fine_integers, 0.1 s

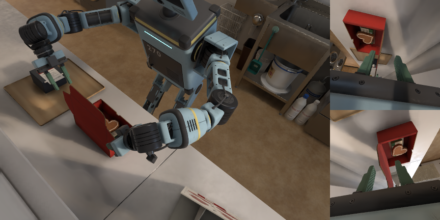R 597 -99 198, -1 60 -80, -100 4 4, 46. L 624 250 199, 1 -62 -78, 100 -2 2, 45. Base. Camera 906 600 890, -56 -36 -75, -66 74 13
59735,-9948,19827,-18120,19081,6429,4614,62394,24975,19880,18542,18027,-6225,4484,0,0,0

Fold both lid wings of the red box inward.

61252,-9022,19301,-18642,18425,6495,4614,62373,24969,19878,18542,18022,-6231,4484,1,1,0
